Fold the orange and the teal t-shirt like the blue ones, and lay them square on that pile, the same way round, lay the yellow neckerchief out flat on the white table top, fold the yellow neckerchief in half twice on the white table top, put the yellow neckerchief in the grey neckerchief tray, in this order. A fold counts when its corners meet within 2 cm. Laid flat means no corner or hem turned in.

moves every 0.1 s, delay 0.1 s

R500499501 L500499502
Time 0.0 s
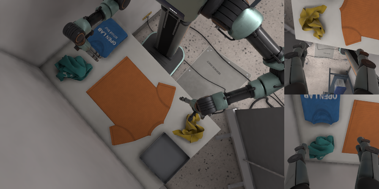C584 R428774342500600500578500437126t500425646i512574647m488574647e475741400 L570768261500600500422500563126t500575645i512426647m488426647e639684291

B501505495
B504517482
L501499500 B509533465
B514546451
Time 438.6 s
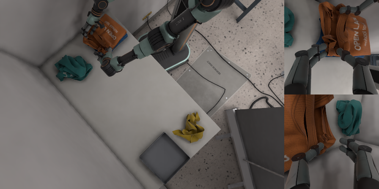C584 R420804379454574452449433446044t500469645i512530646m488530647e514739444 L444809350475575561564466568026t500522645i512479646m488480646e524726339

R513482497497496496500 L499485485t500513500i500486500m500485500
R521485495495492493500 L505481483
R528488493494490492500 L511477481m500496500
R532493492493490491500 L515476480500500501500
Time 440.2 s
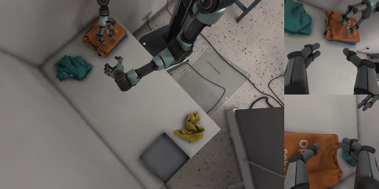C584 R448802368497567426447436444055t500463645i512535646m488536646e517739447 L460788327465572560566474570060t500539645i512462647m488462647e549735330

hold
R500498501 L501500503
R499497502501501501500 L500500506
R497496502501502502500 L499501512501500500500
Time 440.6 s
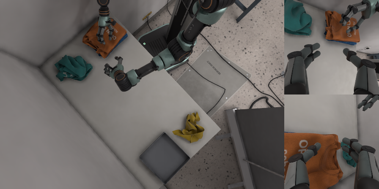C584 R448801367497567426447436444055t500463645i512535646m488536646e517739447 L460788327465572560566474570060t500539645i512462647m488462647e549735330

R495495503502502502500 L499502517
R492494504502503502500 L498503522501500499500
R490492504503503503500 L497504526
R489493505503504503500 L496505529501500499500
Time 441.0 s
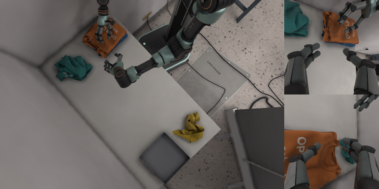C584 R446800368493569428447436444055t500463645i512535646m488536646e518739447 L459789333465571561566473570060t500539645i512462647m488462647e549736334

R488494505503504504500 L497506529501500499500
R487495505503504504500 L497506528502500498500
R486495505504504504500 L497507528
R484496506504505505500 L496508529502500498500
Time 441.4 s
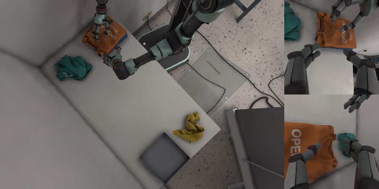C584 R440798370486571431448436444055t500463645i512535646m488536646e518739447 L457792344466571562566470569060t500539645i512462647m488462647e547737343

R482498506505506505500 L496510528502500498500
R479499507505507506500 L496511524
R476501507506508506500 L496512522501500499500
R475505508506508507500 L496512518
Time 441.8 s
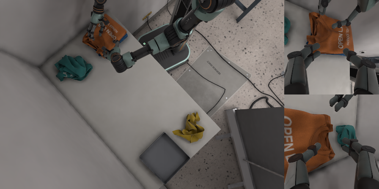C584 R432797373475574438448436444055t500463645i512535646m488536646e516739445 L455796355468570564565467569060t500539645i512462647m488462647e545737349

R476508507506507507500 L497511514
R479513506507507507500 L498512510500500500500
R480515505507508507500 L498513509
R487515503504506505500 L498514506
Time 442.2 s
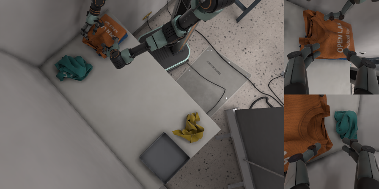C584 R422801376462576448448436444055t500463645i512535646m488536646e512739443 L454802362469570565565466568060t500539645i512462647m488462647e542736352

R493514502502503502500 L499514504
R497511502 L500511502
R499507501 L500506501
hold
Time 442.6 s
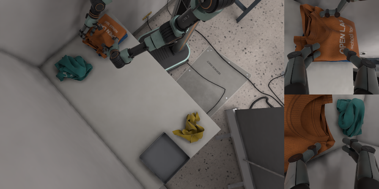C584 R417807377457577453447436444055t500463645i512535646m488536646e509738442 L453808363469570565565465568060t500539645i512462647m488462647e539735351

L501500500
hold
hold
hold
hold
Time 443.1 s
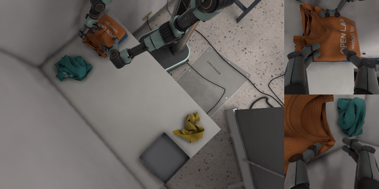C584 R417808377456577453447436444055t500463645i512535646m488536646e509738442 L452808363469570565564466568060t500539645i512462647m488462647e539735351

hold
R501501501 L501501501
R501503501 L501503501
R501504500 L501504500
R501503500 L501503500
hold
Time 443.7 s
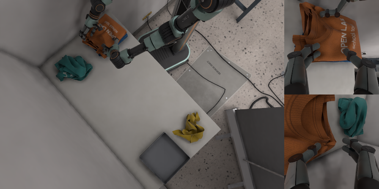C584 R417809377456577453447436444055t500463645i512535646m488536646e508738442 L452810363469570565564466568060t500539645i512462647m488462647e538735351

hold
hold
R501501501 L501501501
R501502501 L501502501
hold
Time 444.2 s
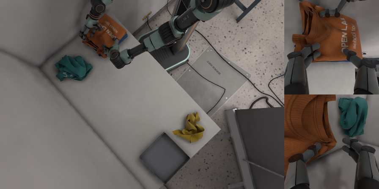C584 R417810377456577453447436444055t500463645i512535646m488536646e508738442 L453810363469570565565466568060t500539645i512462647m488462647e538735350

R501501500 L501501500
hold
L501500500
Rt500498501
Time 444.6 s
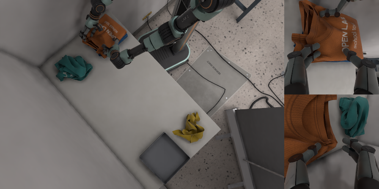C584 R417810377456577453447436444055t500464645i512535646m488536646e508738442 L452811363469570565565466568060t500539645i512462647m488462647e538734350

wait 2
R501501500 L501500500
R501502500 L501501500m500499500
hold
R501501501t500497500 L501502501
Lm500498500
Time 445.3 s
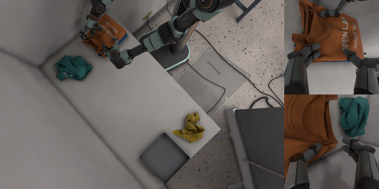C584 R417811377457577453447436444054t500464646i512535646m488536646e507738442 L452811363469570564565466568060t500539645i512462647m488463647e537734350

Rt500496500
R500501500 Lm500497500
Rt500495500
hold
Lm500496500
Lm500496501
R501502500t500495501 L502502500
R501503501
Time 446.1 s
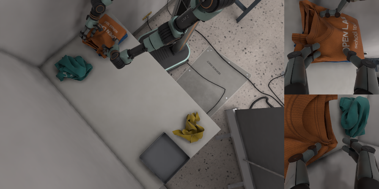C584 R417811377457577453447436444054t500464645i512535646m488536646e507738442 L452812363468570564565466568060t500539645i512462647m488463646e537734350

Rt500494501 L502503500m500496501
hold
Rt500493501 Lm500495501
hold
Rt500492501 Lm500494501
R501503500
L502503501
R501504500t500492501 Lm500493501
Rt500491501 L502504501
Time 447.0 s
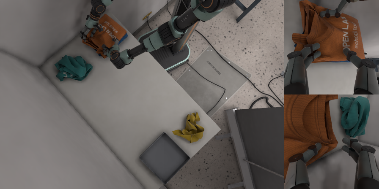C584 R417811377456577453447436444054t500464645i512535646m488536646e507738441 L452812363468570564565467568059t500539645i512462647m488463646e537734350

hold
Lm500492501
Rt500490501
L502504501
Lm500491501
Rt500489501
hold
R501502501 L502502501m500490501
R501499501 L502500501
R501498501 L502499501
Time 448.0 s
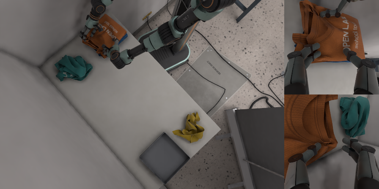C584 R417811377456577453447436444055t500463645i512535646m488536646e507738441 L452812363468570564565467569059t500539645i512462647m488463646e537734350

R501497501t500490501 L502498501m500490501
R502498501t500492501
Rt500494501
Rt500496500
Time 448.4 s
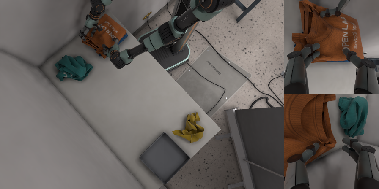C584 R417810377456577453447436444060t500458646i512535646m488536646e508738442 L452811364469570564565466568061t500539645i512462647m488461647e538734350

Rt500497500
Rt500498500 Lm500494500
Rt500499500
Rt500499500
Rt500500499 Lm500495500
Rt500500499
R501499500t500500499 L500499500
R500498500t500501500 L500498500m500495500
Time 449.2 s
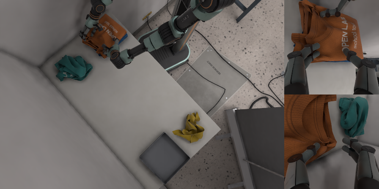C584 R417810377457577453447436444058t500461645i512535646m488536646e508738442 L453811364469570564565466568061t500539645i512462647m488460647e538734350

L500498499m500496500
R499498499 L500499499
R499498498 L499499498
R498499497 L498499498m500498500
